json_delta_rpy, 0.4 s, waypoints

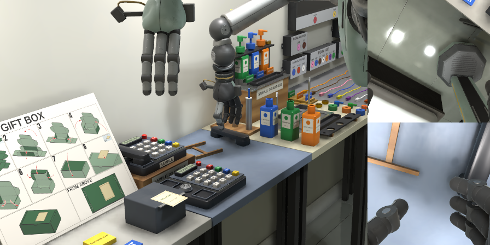R 458 -436 102, -2 -6 -100, -38 -92 6, 47, tips 0 -33 145, 23 32 147, 0 32 146, -23 32 146. L 479 410 472, 0 0 -100, 0 -100 0, 126, tips 0 76 145, 23 -74 147, 0 -74 147, -23 -74 147. Base. Camera 262 1490 743, 16 -94 -31, -99 -16 -3

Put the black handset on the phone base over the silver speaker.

{"right": {"position": {"x": -3.4, "y": -98.6, "z": -43.2}, "rotation": {"roll": -2.0, "pitch": 0.6, "yaw": -16.5}, "thumb": {"thumb_x": 0.0, "thumb_y": -0.2, "thumb_z": -0.1}, "index": {"index_x": 0.0, "index_y": 0.1, "index_z": -0.1}, "middle": {"middle_x": 0.0, "middle_y": 0.1, "middle_z": -0.1}, "ring": {"ring_x": 0.0, "ring_y": 0.1, "ring_z": -0.1}}, "left": {"position": {"x": 0.2, "y": -0.7, "z": 0.3}, "rotation": {"roll": 0.1, "pitch": -0.1, "yaw": 0.0}}}
